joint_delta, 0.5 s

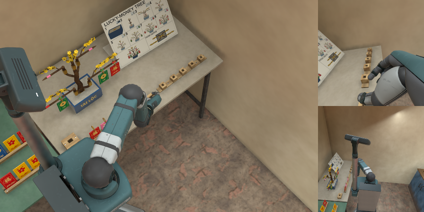R joints -32 84 89 -54 65, 567 359 152, 19 76 -62, 97 -25 -1, 20, tips 15 22 124, 15 72 125, 6 44 74. Torso joints 880. Base. Camera -121 -592 2172, 30 38 -88, 78 -63 -1

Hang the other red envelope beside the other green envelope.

R500500501499500501t500500500i499499500m500500500 B382499505
